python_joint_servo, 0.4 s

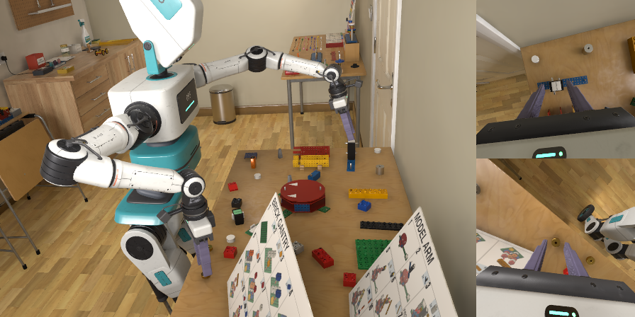R joints 35 103 -63 135 -102 64 -172, 250 -397 841, 0 0 -100, -51 86 0, 44. L joints 100 32 -122 48 -67 61 6, 680 349 909, 26 -2 -96, -8 -100 0, 57. Torso joints 364. Base. Camera 588 -1322 1607, -20 88 -42, 98 17 -10
right.servo_j([0.611, 1.796, -1.092, 2.363, -1.780, 1.111, -3.007])
right.gripper.move(0.044)
left.servo_j([1.738, 0.555, -2.137, 0.835, -1.165, 1.062, 0.112])
left.gripper.move(0.057)
torso.move(0.364)
base.move(0.000, 0.000, 0.000)

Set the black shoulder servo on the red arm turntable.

left.servo_j([1.664, 0.530, -2.128, 0.786, -1.163, 1.021, 0.101])
